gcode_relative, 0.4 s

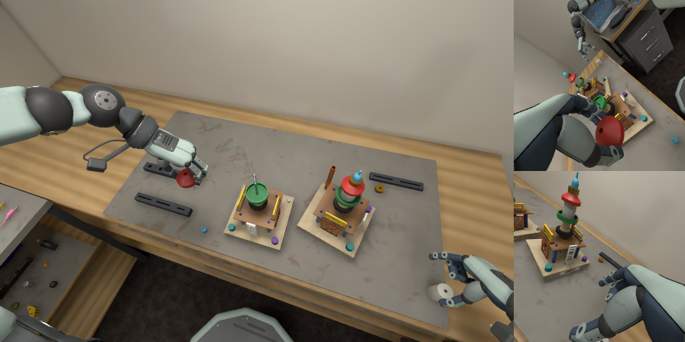R 403 -363 144, -7 39 -92, 99 17 0, 49, tips 12 -3 104, 12 81 106, 5 37 62, -8 34 55. L 423 173 248, 0 0 -100, -14 99 0, 42, tips 12 -9 104, 20 -63 105, 5 -64 105, -8 -36 46. Base. Camera 219 -87 675, 50 23 -83, 32 -94 -7

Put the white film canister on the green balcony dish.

T1 G91 G1 X3.4 Y-50.3 Z-30.1 A-4.2 B-1.1 C-4.3 S51.9
T1 M100 (thumb) -0.1 -1.9 0.0
T1 M100 (index) -0.1 2.2 -0.1
T2 G91 G1 X0.0 Y0.0 Z0.0 A0.0 B0.0 C0.0 S27.0
